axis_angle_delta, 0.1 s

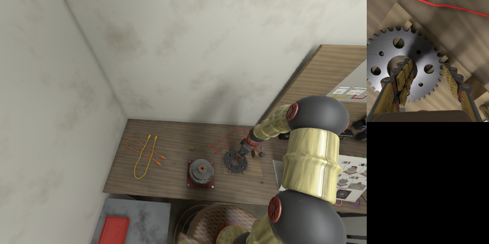R 529 -13 36, -1 -1 -100, 88 -48 0, 58. Base. Camera 46 216 973, 53 20 -82, 35 -94 0

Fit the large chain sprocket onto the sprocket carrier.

position: 0.0 0.0 0.0; rotation: -0.06 0.15 -0.99 0.5; gripper: 4.9
base: 0.0 0.0 0.0
